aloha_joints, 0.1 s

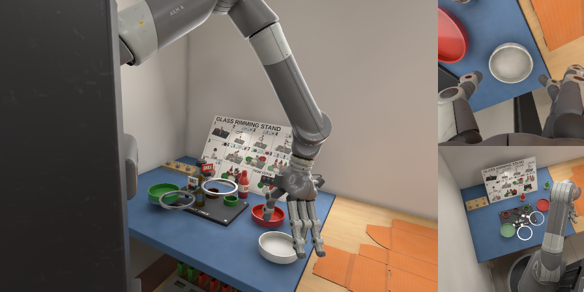R joints 68 50 -22 104 13 48 55, 91 -483 80, -3 18 -98, -99 -13 0, 119, tips 0 -72 176, 30 116 165, 0 70 178, -30 116 164. Torso joints 882. Base. Camera -484 -129 499, 92 -26 -29, -26 -96 5
[1.190, 0.872, -0.384, 1.823, 0.219, 0.836, 0.956, 0.78, 0.000, -0.072, 0.176, 0.030, 0.116, 0.165, 0.000, 0.070, 0.178, -0.030, 0.116, 0.164, 0.882, 0.000, 0.000, 0.000]

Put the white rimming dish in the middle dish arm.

[1.197, 0.881, -0.378, 1.827, 0.238, 0.812, 0.956, 0.79, 0.000, -0.073, 0.176, 0.030, 0.121, 0.160, 0.000, 0.070, 0.178, -0.030, 0.122, 0.159, 0.882, 0.000, 0.000, 0.000]
